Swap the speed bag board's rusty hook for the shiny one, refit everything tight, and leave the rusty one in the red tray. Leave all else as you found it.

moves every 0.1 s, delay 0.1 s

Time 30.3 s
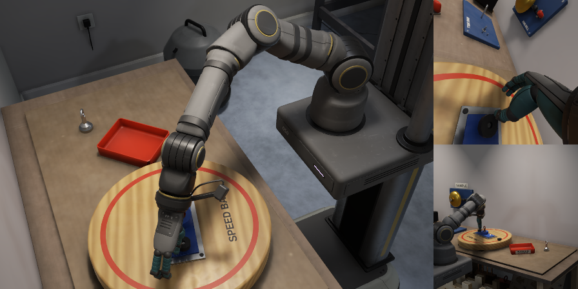C545 R473698375500600500461500408039t508515604i518566605m503566605e514632469

R511499519t505497500
R500499522t503495500
R490500521t500493500
R482500514t498494500
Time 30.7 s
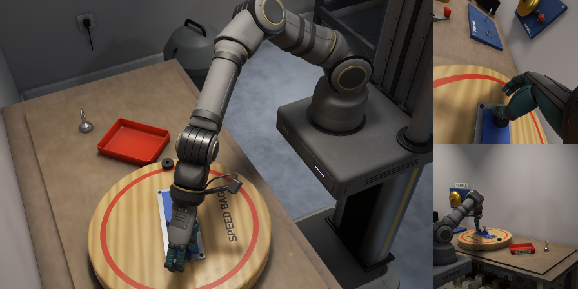C545 R478698380500600500461500408037t516517604i518566605m503566605e516626473

R477500506t495495500
R477499495t493499500
R482500485t492505500
R492500479t495507501
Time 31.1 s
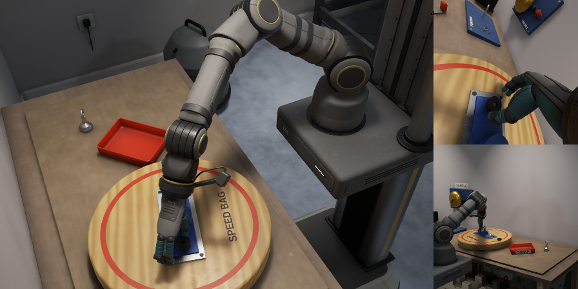C545 R472697383500600500461500408049t515505604i518566605m503566605e514629475

R503499478t498508501
R513499483t501508501
R520499491t504506500
R521499502t505503500
